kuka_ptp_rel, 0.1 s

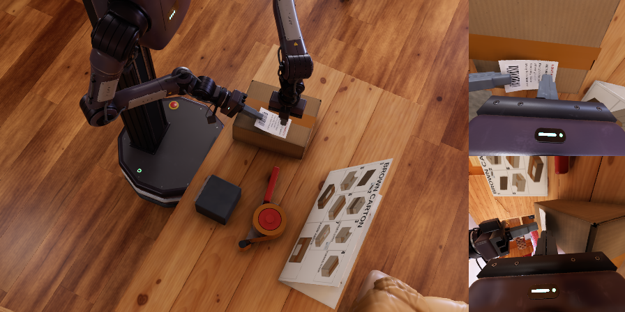R joints -18 19 -50 106 47 -13 -84, 429 -66 127, 93 6 -37, -37 -2 -93, 0. L joints 77 -1 -100 58 -71 -4 62, 514 -55 135, 1 -7 -100, 100 7 0, 0. Torso joints 844. Base. Camera 665 -877 1624, -16 39 -91, 93 38 0

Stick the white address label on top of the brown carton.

R: GRIP(0.1)
L: PTP_REL {A1 -0.23, A2 -0.14, A3 -0.15, A4 -0.35, A5 0.25, A6 -0.02, A7 -0.19}
